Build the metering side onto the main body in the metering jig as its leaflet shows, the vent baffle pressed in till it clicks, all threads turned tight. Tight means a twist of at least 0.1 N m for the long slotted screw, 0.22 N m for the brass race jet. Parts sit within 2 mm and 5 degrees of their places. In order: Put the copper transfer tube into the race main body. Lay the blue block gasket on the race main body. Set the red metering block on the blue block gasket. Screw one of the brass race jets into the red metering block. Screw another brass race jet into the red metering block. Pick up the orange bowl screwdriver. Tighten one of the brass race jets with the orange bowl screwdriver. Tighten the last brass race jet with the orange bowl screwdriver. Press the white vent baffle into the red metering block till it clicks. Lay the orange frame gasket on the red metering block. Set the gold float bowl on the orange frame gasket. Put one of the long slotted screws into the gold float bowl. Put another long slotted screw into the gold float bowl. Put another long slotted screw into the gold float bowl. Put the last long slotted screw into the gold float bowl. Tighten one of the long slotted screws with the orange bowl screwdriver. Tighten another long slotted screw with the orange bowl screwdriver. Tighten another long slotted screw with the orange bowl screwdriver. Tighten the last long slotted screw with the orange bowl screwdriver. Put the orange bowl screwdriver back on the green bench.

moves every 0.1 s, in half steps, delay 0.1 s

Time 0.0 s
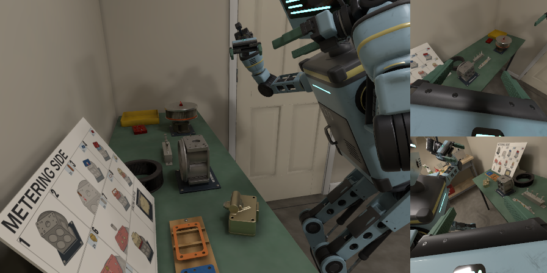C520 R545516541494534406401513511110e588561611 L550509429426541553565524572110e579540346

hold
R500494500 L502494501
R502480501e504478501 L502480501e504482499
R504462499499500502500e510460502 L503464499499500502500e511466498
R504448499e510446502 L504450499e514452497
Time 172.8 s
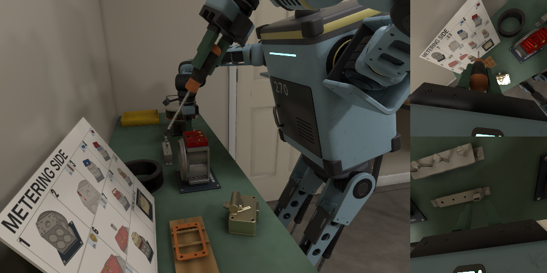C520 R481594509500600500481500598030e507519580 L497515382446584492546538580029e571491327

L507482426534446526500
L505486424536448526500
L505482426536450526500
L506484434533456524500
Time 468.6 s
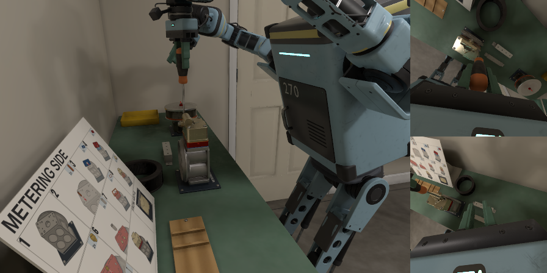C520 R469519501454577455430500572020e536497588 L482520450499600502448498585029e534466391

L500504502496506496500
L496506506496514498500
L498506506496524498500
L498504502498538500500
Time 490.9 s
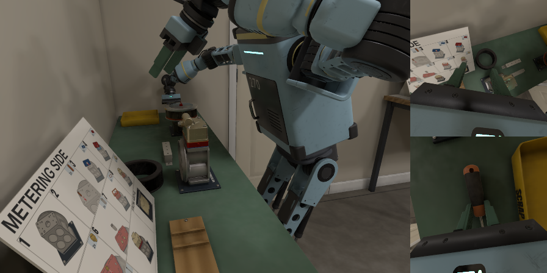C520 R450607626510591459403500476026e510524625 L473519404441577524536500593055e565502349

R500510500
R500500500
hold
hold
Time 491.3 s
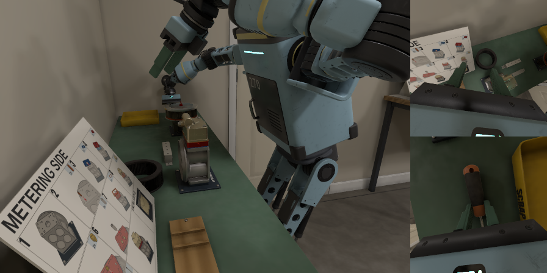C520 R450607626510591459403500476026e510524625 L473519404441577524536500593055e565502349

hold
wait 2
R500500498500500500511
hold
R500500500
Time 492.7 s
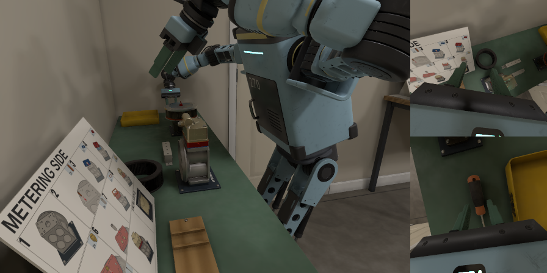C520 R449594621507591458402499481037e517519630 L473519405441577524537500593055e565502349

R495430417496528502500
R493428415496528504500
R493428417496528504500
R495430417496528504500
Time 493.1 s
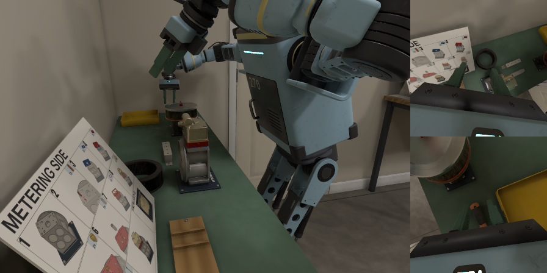C520 R448578603496590456400496502037e527516634 L473519404441577524537500593055e565502349

R495430417496528504500
R493428417496528502500
R492428419496528502500
R493428417494528504500
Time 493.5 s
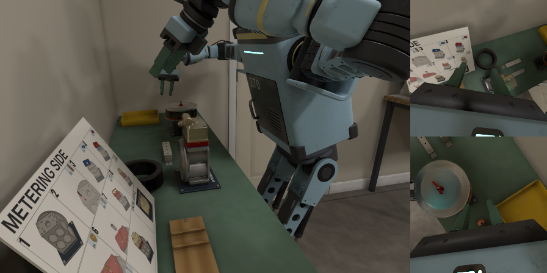C520 R447562585484588456403494523037e529515634 L473519404441577524536500593055e565502349

R495430417492528503500
R495428417490526501500
R495428417488526501500
R495426417488526503500
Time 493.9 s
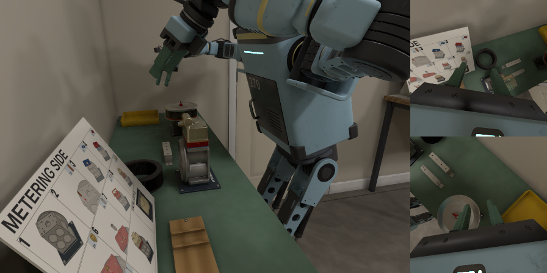C520 R446547567473585455410495543037e525513633 L473519404441577524536500593055e565502349

R495426417488526503500
R495428417488526503500e459474485
R495428417488526503500
R494428423490526503500
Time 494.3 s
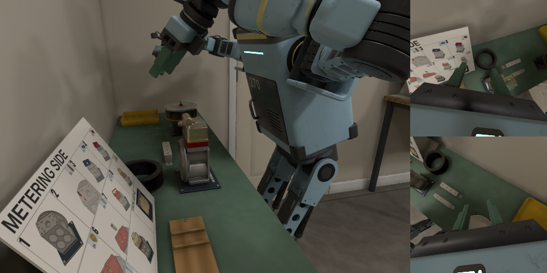C520 R445530550462580454420497560037e517508629 L473519404441577524536500593055e565502349

R495440431490522501500
R496452446492518501500
R497466464494512502500
R498480480496506502500
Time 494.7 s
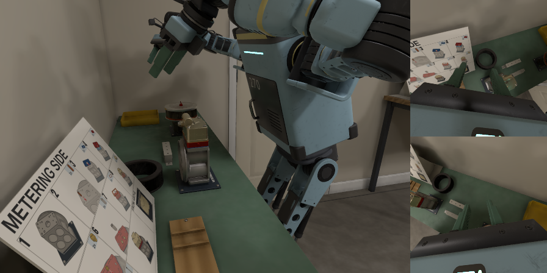C520 R444520538455577455429500570037e509503624 L473519404441577524536500593055e565502349

R499492492
hold
hold
hold
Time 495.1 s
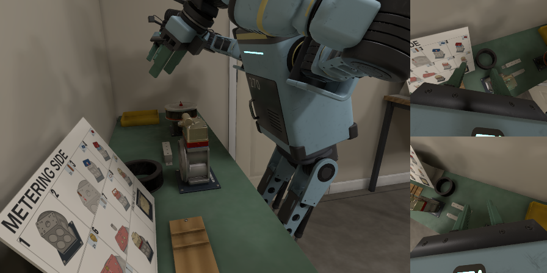C520 R444519537454577455430500571037e508502624 L473519404441577524537500593055e565502349

hold
hold
hold
hold
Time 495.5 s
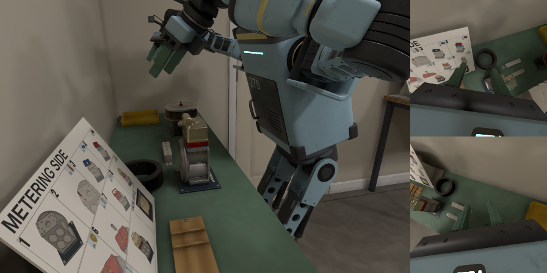C520 R444519537454577455429500571037e508503624 L473519404441577524536500593055e565502349

hold
hold
hold
hold
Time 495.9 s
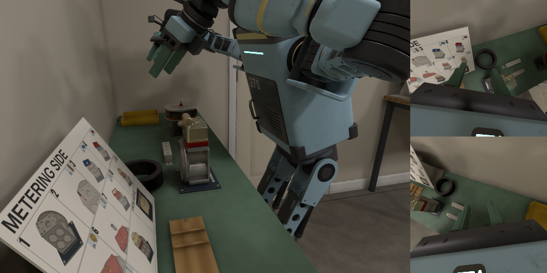C520 R444519537454577455429500571037e508503624 L473519404441577524536500593055e565502349

done
